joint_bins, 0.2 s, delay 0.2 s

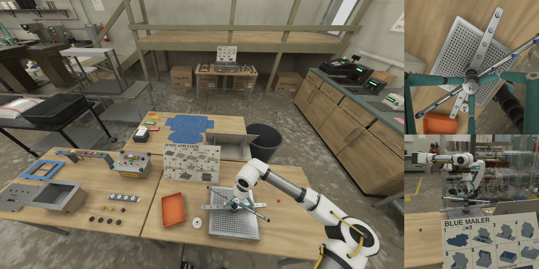R joints 118 48 -99 106 -76 92 56, 489 -149 159, 0 0 -100, -100 -4 0, 37, tips 0 -25 167, 21 13 168, -22 12 168. Torso joints 253. Base. Camera 171 3 982, 72 9 -68, 13 -99 0

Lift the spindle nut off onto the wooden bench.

129 128 126 128 129 127 154 53 128 128 128 128 128 128 128 128 128 128 128 128 128
